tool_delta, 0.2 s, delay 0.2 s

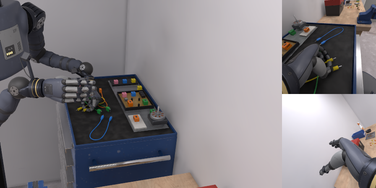R -148 463 985, 91 4 41, 40 -28 -87, 96, tips 15 -12 123, 21 106 124, 4 106 125, -13 107 122, -28 104 102. L -223 840 1451, -29 87 -39, -81 0 59, 0, tips 18 -34 107, 19 -55 109, 6 -44 65, -10 -41 58, -21 -40 53. Base. Camera 841, 3 45 89, 100 -6 0

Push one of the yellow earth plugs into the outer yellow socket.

R500500500 L508501477500500500499t502477485i505522483m500499498r500499498l500499498 B500500500
